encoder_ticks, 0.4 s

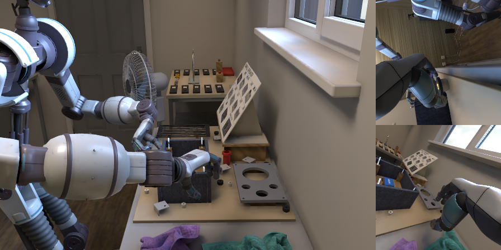R joints 75 79 -82 104 142 -21 -69, 653 -348 1036, 31 34 -89, 59 66 46, 62, tips 21 17 153, 34 99 154, 9 100 155. L joints 1 41 -9 120 97 -68 -139, 442 141 896, 60 -60 -53, 71 70 1, 46, tips 22 -12 153, 21 -103 155, 9 -54 92. Torso joints 550. Base. Camera 629 -1273 1588, -2 93 -37, 100 1 -3
2899,2942,1111,3236,3662,1804,1258,62,21,17,153,34,99,154,9,100,155,2064,2518,1942,3417,3150,1280,469,46,22,-12,153,21,-103,155,9,-54,92,550,0,0,2048

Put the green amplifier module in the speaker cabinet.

2898,2941,1111,3235,3663,1804,1257,62,21,16,153,34,99,154,9,99,155,2017,2548,1990,3451,3182,1278,466,46,22,-12,153,21,-104,155,9,-54,92,550,0,0,2048
